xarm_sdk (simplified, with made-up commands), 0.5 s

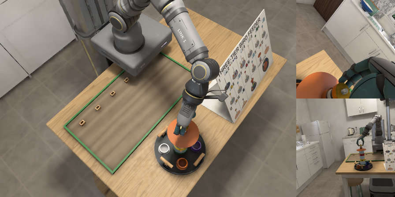R 527 -217 270, 0 0 -100, 9 -100 0, 30, tips 14 17 105, 20 60 106, 5 60 106. Base. Camera 652 -477 1001, -35 32 -88, 76 64 -7
arm.set_servo_cartesian([526.7, -217.3, 269.9, -179.9, 0.1, 4.9])
arm.set_gripper_position(315)
arm.move_thumb(13.7, 17.2, 104.6)
arm.move_index(20.0, 59.7, 105.5)
arm.move_middle(5.3, 59.7, 105.9)
base.move(0.0, 0.0, 0.0)

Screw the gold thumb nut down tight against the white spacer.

arm.set_servo_cartesian([526.3, -216.7, 270.0, -179.9, -0.3, 59.3])
arm.set_gripper_position(363)
arm.move_thumb(12.7, 16.2, 104.6)
arm.move_index(20.0, 61.9, 105.5)
arm.move_middle(5.3, 63.3, 104.9)
